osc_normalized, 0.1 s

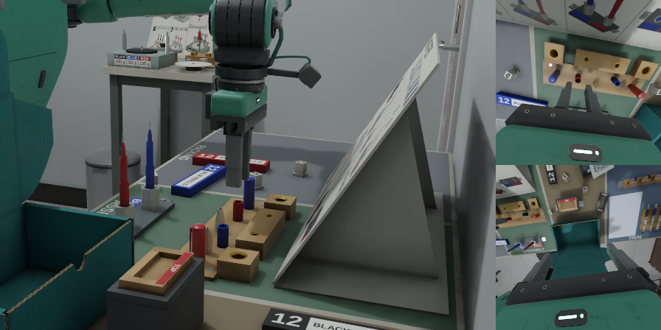R 442 -409 1140, 0 0 -100, 0 -100 0, 110. L 529 -72 894, 0 0 -100, -4 -100 0, 26. Camera 737 -879 1156, -22 93 -28, 97 25 4

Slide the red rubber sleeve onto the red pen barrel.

[0.000, 0.000, 0.000, 0.000, 0.000, 0.000, -1.00, 0.000, 0.000, -0.057, 0.000, 0.000, 0.000, 0.52]
